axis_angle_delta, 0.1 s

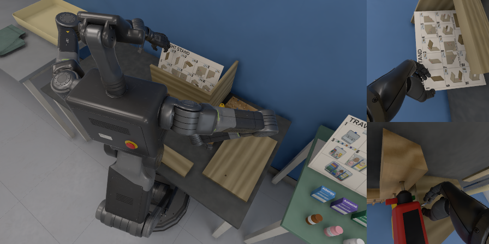R 318 -239 128, 97 -25 3, 18 62 -76, 17, tips 15 31 125, 23 63 125, 6 63 126, -10 40 66, -22 39 59. L 588 112 273, 46 22 -86, -28 95 9, 34, tips 15 -22 124, 21 -72 126, 4 -71 125, -13 -72 122, -28 -74 109. Base. Camera -371 -337 1050, 54 17 -83, 31 -95 0

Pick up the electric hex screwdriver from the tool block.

right position: -0.6 0.3 0.0; rotation: -0.49 0.79 -0.38 0.1; gripper: 1.7; thumb: 0.0 0.0 -0.1; index: 0.1 0.0 0.0; middle: 0.0 0.0 0.0; ring: 0.0 0.0 0.0; little: 0.1 0.0 0.0
left position: 0.0 0.0 -0.1; rotation: 0.43 0.90 0.05 0.1; gripper: 3.5; thumb: 0.0 0.0 0.0; middle: 0.0 0.0 0.0; ring: 0.0 0.0 0.0; little: 0.0 0.0 0.0
base: 0.0 0.0 0.0
